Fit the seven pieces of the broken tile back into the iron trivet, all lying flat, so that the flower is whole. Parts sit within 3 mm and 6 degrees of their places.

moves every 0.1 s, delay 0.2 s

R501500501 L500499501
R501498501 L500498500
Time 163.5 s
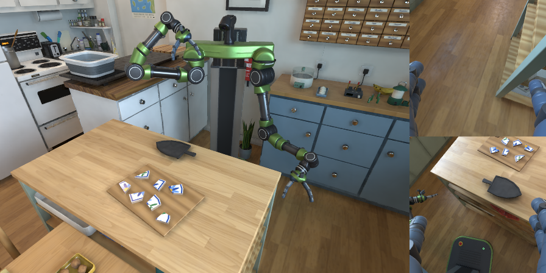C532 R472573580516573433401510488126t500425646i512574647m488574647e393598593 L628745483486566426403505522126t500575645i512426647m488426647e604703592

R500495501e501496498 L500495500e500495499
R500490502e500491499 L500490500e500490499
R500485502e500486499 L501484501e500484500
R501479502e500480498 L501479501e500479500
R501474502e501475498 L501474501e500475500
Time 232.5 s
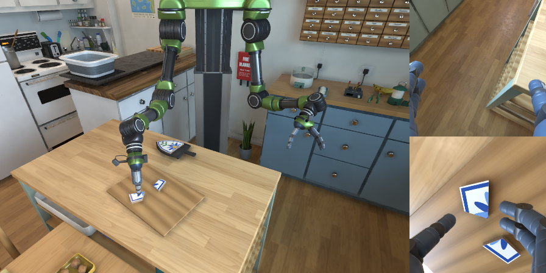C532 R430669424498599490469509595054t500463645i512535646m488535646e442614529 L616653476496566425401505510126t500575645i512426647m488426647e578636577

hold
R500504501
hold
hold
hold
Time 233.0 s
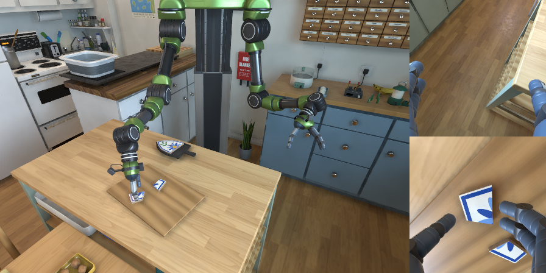C532 R430672422500600500473500596054t500463645i512535646m488535646e441608524 L616653476496566425401505510126t500575645i512426647m488426647e578636577

R500505501
R500510501
R500515501500500499500
R500516502t500504500i500496500m500496500
R499513502t500510500i500495500m500495500
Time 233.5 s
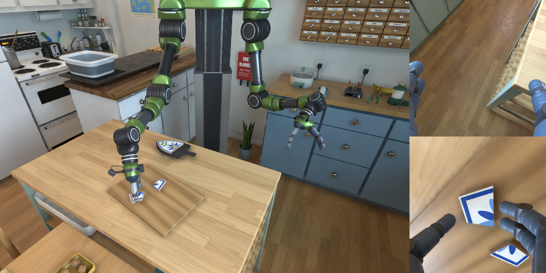C532 R430675422500600500473500596054t500463645i512535646m488535646e441608524 L616653476496566425401505510126t500575645i512426647m488426647e578636577

R500509502t500505500
R500505501t500504500i500495500m500495500
Rt500503500i500495500m500495500
Rt500502500i500498500m500499500
Rt500507499i500495499m500495499
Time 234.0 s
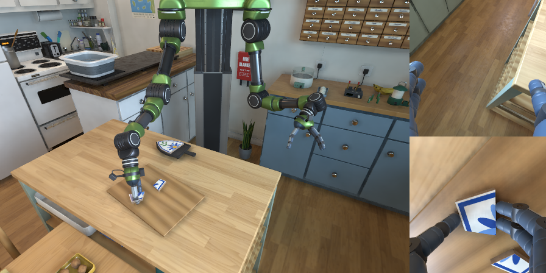C532 R430679422500600500473500596043t500470645i512530646m488529646e441607523 L616653476496566425401505510126t500575645i512426647m488426647e578636577

Rt500512497i500491498m500492498
Rt500514496i500489498m500490498
Rt500514496i500488498m500488498
hold
R500499501
R500493502m500488497
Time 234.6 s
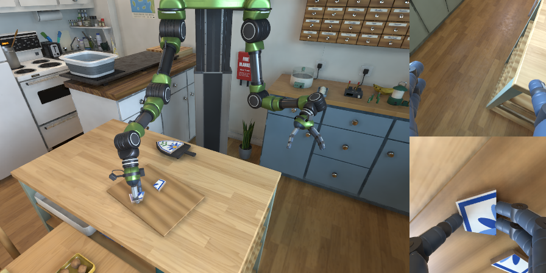C532 R430679422500600500473500596039t500473645i512529646m488529646e441607523 L616653476496566425401505510126t500575645i512426647m488426647e578636577

R501485503498499500500
R504478509493499501500
R507474517486498502500
R512475527477496504500
R515476534469494506500
R520479544462491508500
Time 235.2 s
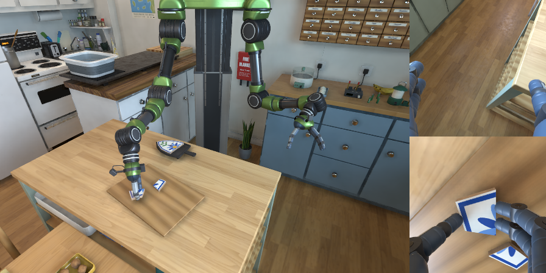C532 R431673424499600492472508596039t500473645i512529647m488528646e443618534 L616653476496566425401505510126t500575645i512426647m488426647e578636577

R524480552457489509500
R529481562458487510500
R532482570462486511500
R534485575473485510500
R536489578485484510500
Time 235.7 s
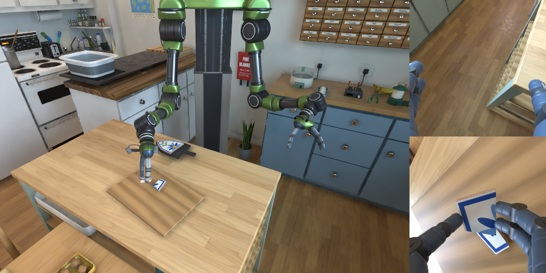C532 R440665441495582443456549575039t500473645i512529647m488528646e452637575 L616653476496566425401505510126t500575645i512426647m488426647e578636577

R537493579496483509500
R539497578505482509500
R538501574518481507500
R536505568532481506500
R531509559543483506500
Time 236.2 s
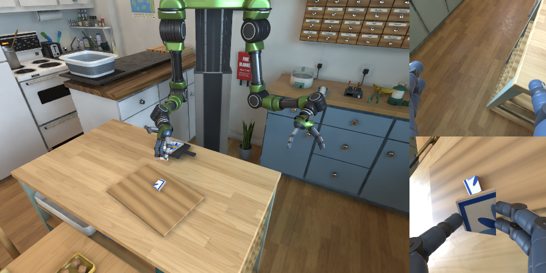C532 R454661471500573432435552556039t500473645i512529647m488528646e457637605 L616653476496566425401505510126t500575645i512426647m488426647e578636577

R525512550549486506500
R518515540547489506500
R513517531541492505500
R508517521529494503500
R505516513517497502500
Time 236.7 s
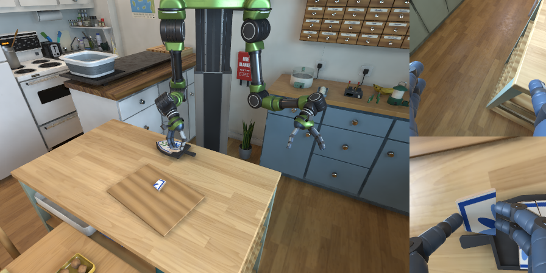C532 R465666493502598479420514558039t500473645i512529647m488528646e455638596 L616653476496566425401505510126t500575645i512426647m488426647e578636577

R502511507508498501500
hold
hold
R499500501501500500500
hold
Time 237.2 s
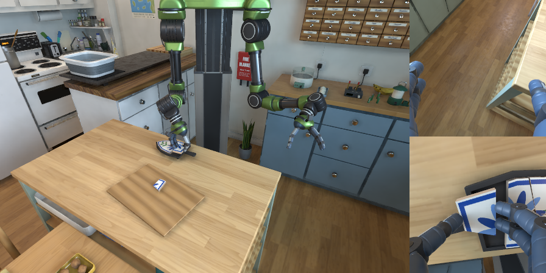C532 R467671498500600499417501556039t500473645i512529647m488528646e455638591 L616653476496566425401505510126t500575645i512426647m488426647e578636577

hold
R500504501500499500500
R500507501
R500510501500498500500
R500509501t500509498i500491498m500491498
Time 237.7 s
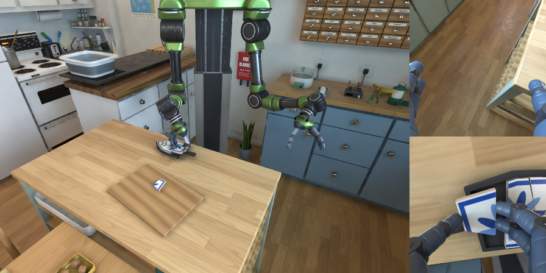C532 R467672497500600500417500556039t500473645i512529647m488528646e455638591 L616653476496566425401505510126t500575645i512426647m488426647e578636577

R500507501t500503499i500497499m500497499
Rt500499500i500501500m500501500
Rt500498500i500502500m500502500
Rt500497500i500503500m500503500
R499500501t500498500
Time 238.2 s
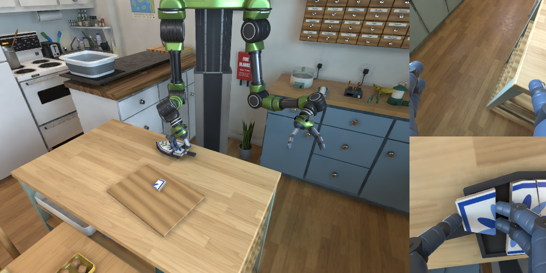C532 R467675498500600500416500555042t500471645i512530647m488529646e455638591 L616653476496566425401505510126t500575645i512426647m488426647e578636577

Ri500502500m500502500
Rt500499500i500501500
Rt500498500
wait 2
Rt500499501
hold
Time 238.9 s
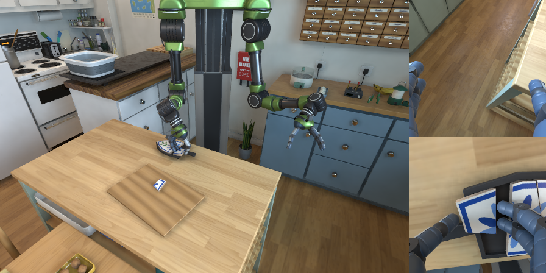C532 R467675498500600500416500555048t500467645i512532647m488532646e455638591 L616653476496566425401505510126t500575645i512426647m488426647e578636577

hold
R500498501504500506500
R501495501508501512500
R501494502510501515500
R500494502510501515500
R497495503
R494497504504500506500
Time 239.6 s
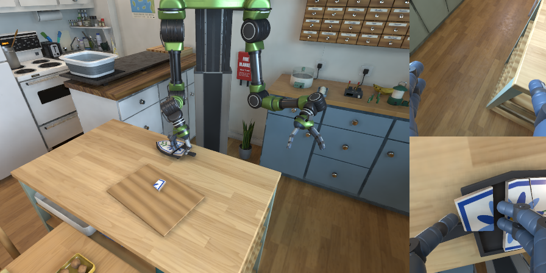C532 R467674498487599509418484555049t500467646i512532647m488532646e455638586 L616653476496566425401505510126t500575645i512426647m488426647e578636577

R491498505
R490499506
R490499505500501500500
R492500505
R493500504
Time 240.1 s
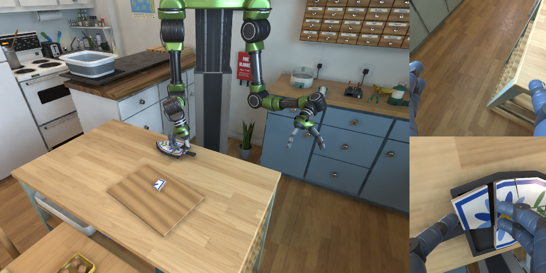C532 R464673499482598512419478554049t500467646i512532647m488532646e455638585 L616653476496566425401505510126t500575645i512426647m488426647e578636577

R494500503
hold
hold
Rt500502499
hold
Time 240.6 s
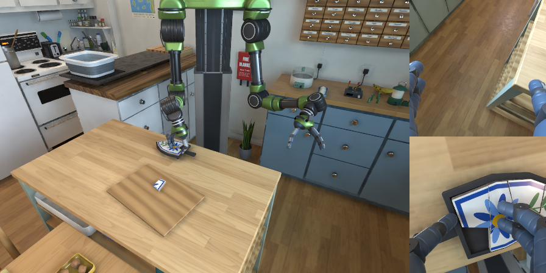C532 R462673500482598512419478555051t500464646i512532647m488532646e455638586 L616653476496566425401505510126t500575645i512426647m488426647e578636577

Rt500503499
Rt500504499
R499499501t500502500i500499500m500499500
R500495500t500505499i500496499m500496499
R501490499t500510498i500492499m500493499
R501483497498500499500t500514497i500490498m500490498
R500479494493499498500t500499501i500502501m500502501
R496478488480498494500m500505501
R493479480467496490500i500507501
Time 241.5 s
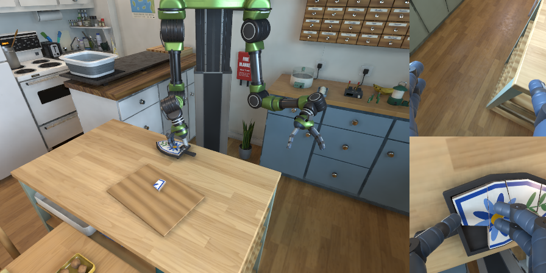C532 R462670499482598511419479555033t500475643i512525645m488525645e455638585 L616653476496566425401505510126t500575645i512426647m488426647e578636577

R490482473456495488500
R487484465452495488500
R484486452454496491500
R480489439461497495500
R478495426475498500500
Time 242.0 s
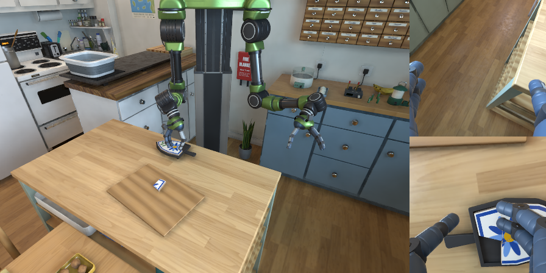C532 R460663488497594465415516551047t500468646i512531646m488531646e456638600 L616653476496566425401505510126t500575645i512426647m488426647e578636577

R477501419490498503500
R479506419510497504500
R481509424527497503500
R484511436538497501500
R487512448542498500500
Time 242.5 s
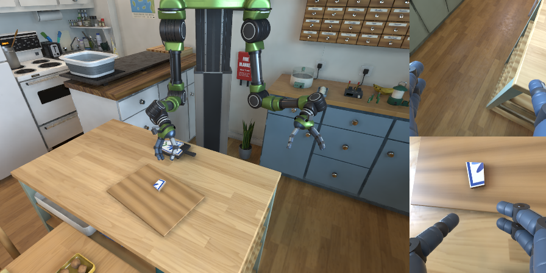C532 R453663459499585448413526543047t500468646i512532646m488531646e452636574 L616653476496566425401505510126t500575645i512426647m488426647e578636577

R491513463538499499500
R493513475530499499500
R496513487519499499500
R498512494
R499509499504500500500
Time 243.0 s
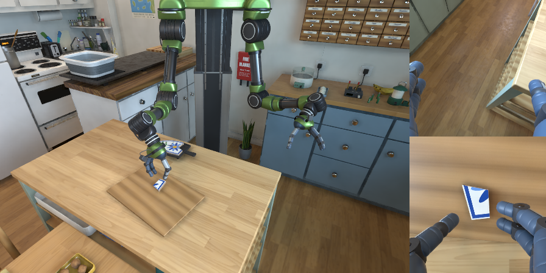C532 R449669441500600494412503548047t500468646i512532646m488531646e446620537 L616653476496566425401505510126t500575645i512426647m488426647e578636577

hold
hold
hold
hold
R500505501
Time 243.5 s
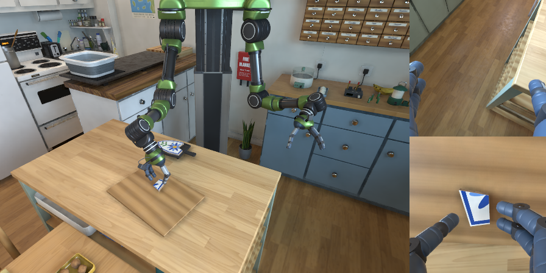C532 R449672441500600500412500548047t500468646i512532646m488531646e446619535 L616653476496566425401505510126t500575645i512426647m488426647e578636577

R500511501
R500516501
R500516501t500505500i500496500m500496500
R500513501i500495500m500495500
R500509501t500505500
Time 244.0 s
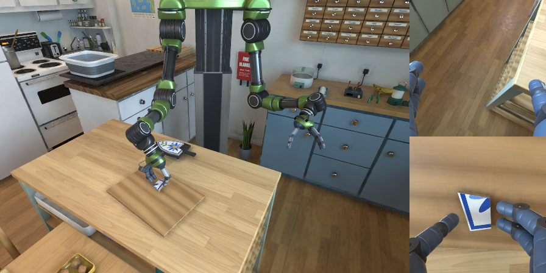C532 R449676441500600500412500548046t500468646i512531646m488531646e446619535 L616653476496566425401505510126t500575645i512426647m488426647e578636577

R500505501t500506500i500495500m500495500
Ri500495500m500495500
hold
Rt500505498i500497499m500497499
Rt500510496i500494498m500494498
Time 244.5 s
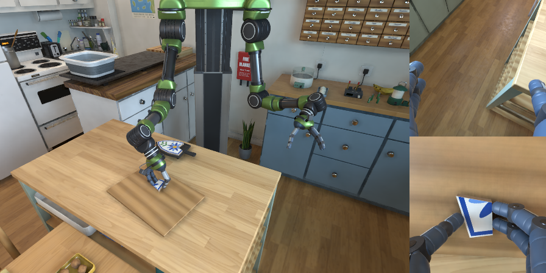C532 R449679440500600500412500548034t500474646i512525647m488525647e446619535 L616653476496566425401505510126t500575645i512426647m488426647e578636577

Rt500515495i500491497m500490497
hold
Ri500490497m500489497
R500499501
R500492502
R501483504498500499500
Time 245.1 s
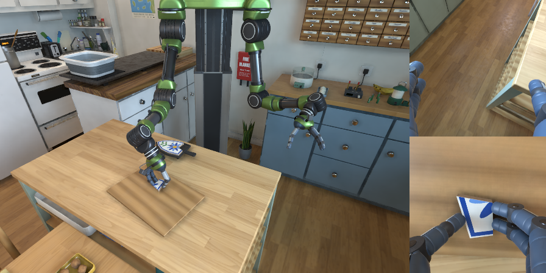C532 R449679441500600500412500548031t500476645i512525646m488524646e446619535 L616653476496566425401505510126t500575645i512426647m488426647e578636577

R503476511490500500500
R506472520480500500500
R509474532470501501500
R512475540461501500500
R516477551455502499500
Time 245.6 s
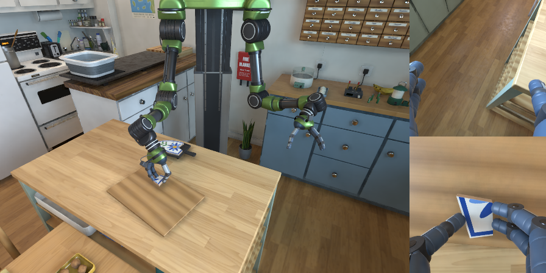C532 R450671444500599484412508547031t500476645i512525646m488524646e448627547 L616653476496566425401505510126t500575645i512426647m488426647e578636577

R519479559454502498500
R523480569462502497500
R525483577473502495500
R527488581486502493500
R529494581498501492500
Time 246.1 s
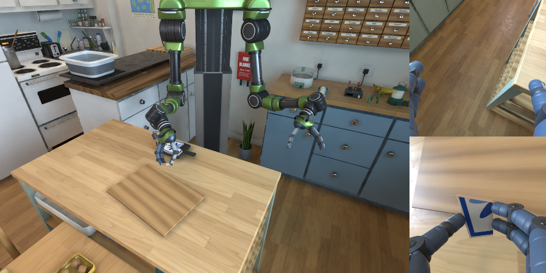C532 R458663466502577436414534538031t500476645i512525646m488524646e455638593 L616653476496566425401505510126t500575645i512426647m488426647e578636577

R529499576514501494500
R527503568529501496500
R522507557541501499500
R517511548548502502500
R513514537546502504500
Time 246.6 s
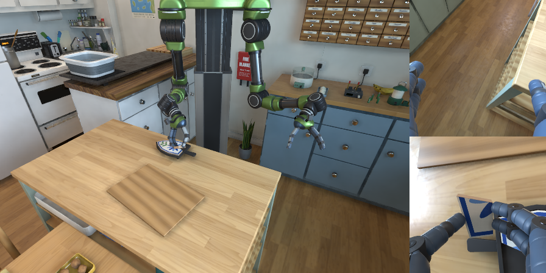C532 R469663495507587451417532545031t500476645i512525646m488524646e457635615 L616653476496566425401505510126t500575645i512426647m488426647e578636577

R509517528541503505500
R506517519529502505500
R503515511
R501510506
R500505503503500500500
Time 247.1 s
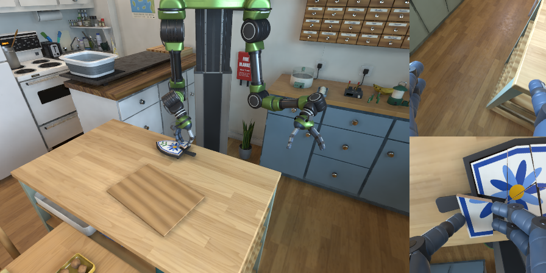C532 R472670507501600497417502556031t500476645i512525646m488524646e454637601 L616653476496566425401505510126t500575645i512426647m488426647e578636577

hold
hold
hold
R499504500
R500508500500499500500
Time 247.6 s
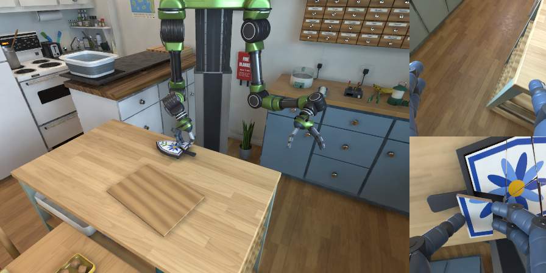C532 R473671507501600500417500556031t500476645i512525646m488524646e454638601 L616653476496566425401505510126t500575645i512426647m488426647e578636577

R500510501
R500510501t500509498i500492498m500492498
R499507501t500503499i500497499m500497499
R499504501t500499500i500501500m500501500
Rt500498500i500502500m500502500
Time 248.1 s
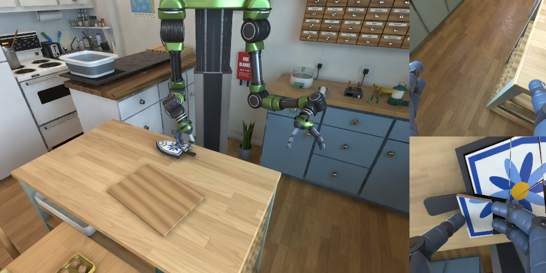C532 R473675507500600500417500555032t500476645i512525646m488524646e454637601 L616653476496566425401505510126t500575645i512426647m488426647e578636577

Rt500498500i500503500m500503500
R500500501
Ri500501500m500501500
Rt500499500
Rt500498500
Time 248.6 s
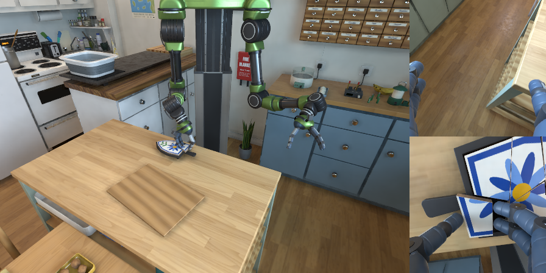C532 R473675507500600500417500555038t500473645i512528646m488528646e454637601 L616653476496566425401505510126t500575645i512426647m488426647e578636577

Rm500501500
hold
R499499500501500502500
R500497499505500507500t500499500
R501495499509501514500
R501494499511501517500
R500494500511501517500
R497495502508501512500
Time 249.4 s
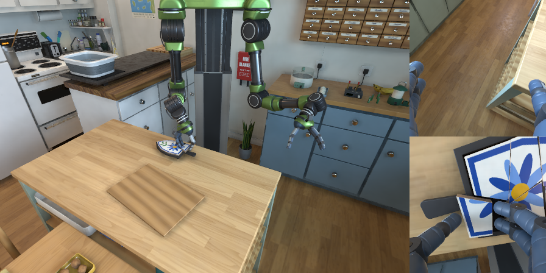C532 R473674507492600506417490555041t500471645i512528646m488528646e454638596 L616653476496566425401505510126t500575645i512426647m488426647e578636577

R494497505i500501500
R492499507
R491499508
R491499507
R492499506
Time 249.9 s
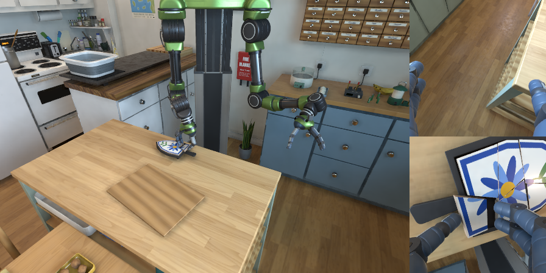C532 R471673508479597514420475554041t500470645i512529646m488528646e455638592 L616653476496566425401505510126t500575645i512426647m488426647e578636577

R494500506
R495500505
hold
hold
hold
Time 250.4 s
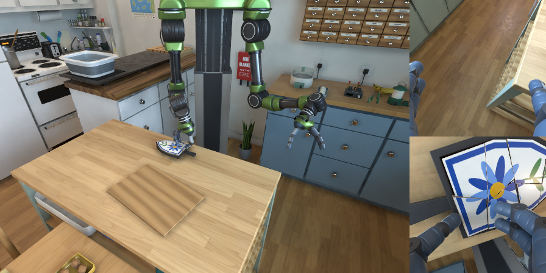C532 R468673510479597514420475554041t500470645i512529646m488528646e454638594 L616653476496566425401505510126t500575645i512426647m488426647e578636577

hold
R500496500
R501491500t500495501i500505501m500505501
R502484500t500486500i500513500m500514500
R501477502499500499500t500486500i500514500m500515500
R498466509498500496500m500511500
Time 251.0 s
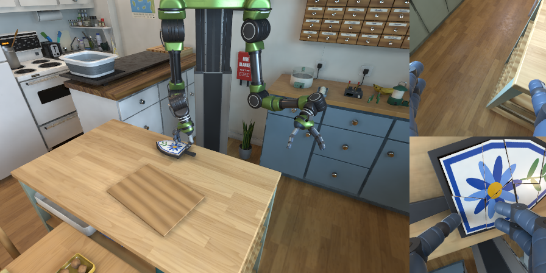C532 R468672510479597514420475554045t500468646i512531647m488530647e454638593 L616653476496566425401505510126t500575645i512426647m488426647e578636577

R495456518496500493500
R493451529493500489500t500498500
R492451536491500487500
R491456537491500487500
R492461533492500489500
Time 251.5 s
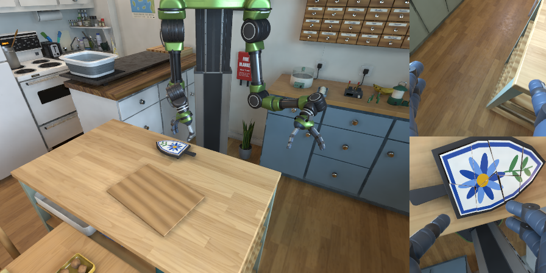C532 R468657515487599509418484556070t500456645i512543646m488543647e454638599 L616653476496566425401505510126t500575645i512426647m488426647e578636577

R495470523494500492500
R497478513
R499487507
hold
R499497502
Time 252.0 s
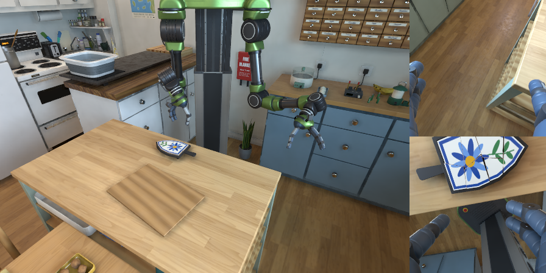C532 R466644525500600500417500556071t500456645i512543646m488543647e456637606 L616653476496566425401505510126t500575645i512426647m488426647e578636577

hold
hold
hold
hold
hold
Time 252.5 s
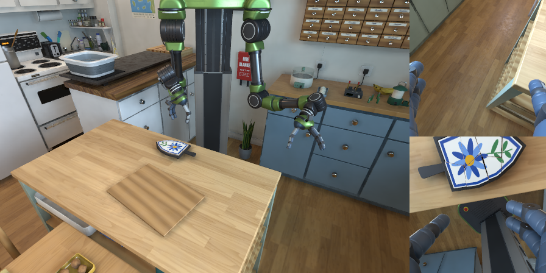C532 R465643525500600500417500556071t500456645i512543646m488543647e456637605 L616653476496566425401505510126t500575645i512426647m488426647e578636577

hold
hold
hold
hold
hold
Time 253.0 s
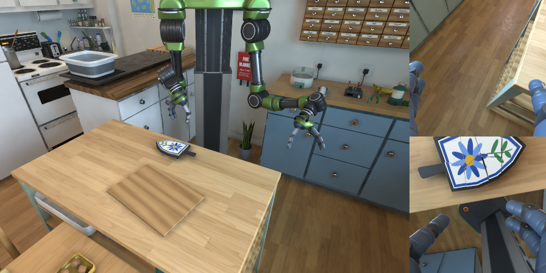C532 R465643525500600500417500556071t500456645i512543646m488543647e456637605 L616653476496566425401505510126t500575645i512426647m488426647e578636577

done
